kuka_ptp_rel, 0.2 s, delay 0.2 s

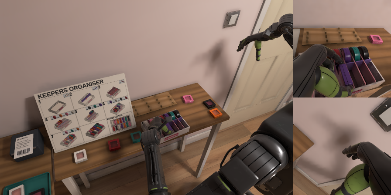R joints 72 65 -33 114 -107 102 -144, 450 -332 1078, 0 0 -100, 100 0 0, 96, tips 15 -12 123, 21 106 124, 4 106 125, -13 107 122, -28 104 102. L joints 6 54 -10 114 81 -52 28, 429 201 843, -10 -70 -71, -99 13 1, 34, tips 15 -13 124, 16 -79 125, 7 -45 63, -10 -43 56, -22 -42 51. Torso joints 354. Base. Camera -24 613 1621, 61 -39 -69, -54 -84 -1

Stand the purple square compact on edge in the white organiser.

L: GRIP(37.1)
L: SET_middle({middle_x 0.0, middle_y 0.5, middle_z 1.5})
L: SET_ring({ring_x 0.0, ring_y 1.0, ring_z 1.0})
L: SET_little({little_x -0.1, little_y 0.5, little_z 1.0})
